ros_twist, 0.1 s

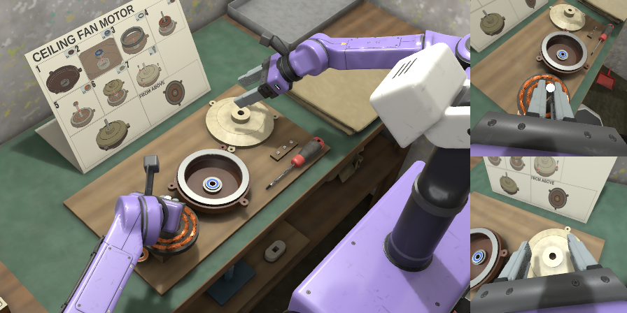R 605 -319 945, 61 40 -68, 55 -83 0, 64. L 473 59 979, 32 -63 -71, -89 -46 0, 14. Base. Camera -27 532 1924, 39 -53 -75, -74 -66 8

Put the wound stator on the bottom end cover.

right_twist: {linear: {x: 0.000, y: 0.000, z: 0.000}, angular: {x: 0.00, y: 0.00, z: 0.00}}
right_gripper: {position: 0.064}
left_twist: {linear: {x: 0.042, y: -0.192, z: 0.022}, angular: {x: 0.00, y: 0.00, z: 0.00}}
left_gripper: {position: 0.000}
cmd_vel: {linear: {x: 0.000, y: 0.000}, angular: {z: 0.00}}
